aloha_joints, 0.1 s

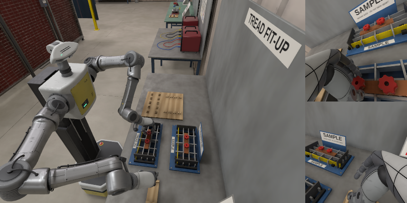R joints 53 91 -61 108 106 -32 26, 628 -400 152, -5 50 -87, 99 11 0, 21, tips 14 25 134, 17 77 136, 7 47 80, -11 43 71. L joints 112 13 -117 109 74 -72 154, 564 -74 61, 0 0 -100, -85 -53 0, 27, tips 15 -26 134, 26 -70 136, 7 -69 136, -11 -44 71. Torso joints 746. Base. Camera 730 -753 959, -14 74 -66, 99 16 -3
[1.963, 0.224, -2.050, 1.910, 1.289, -1.251, 2.694, 0.26, 0.015, -0.026, 0.134, 0.026, -0.070, 0.136, 0.007, -0.069, 0.136, -0.011, -0.044, 0.071, 0.922, 1.583, -1.073, 1.880, 1.854, -0.556, 0.448, 0.20, 0.014, 0.025, 0.134, 0.017, 0.077, 0.136, 0.007, 0.047, 0.080, -0.011, 0.043, 0.071, 0.746, 0.000, 0.000, 0.000]

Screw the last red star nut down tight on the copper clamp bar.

[1.962, 0.224, -2.053, 1.915, 1.277, -1.245, 2.688, 0.10, 0.016, -0.038, 0.131, 0.025, -0.066, 0.134, 0.007, -0.065, 0.133, -0.011, -0.044, 0.070, 0.921, 1.583, -1.072, 1.879, 1.856, -0.556, 0.446, 0.21, 0.014, 0.025, 0.134, 0.017, 0.077, 0.136, 0.006, 0.047, 0.079, -0.011, 0.043, 0.070, 0.746, 0.000, 0.000, 0.000]
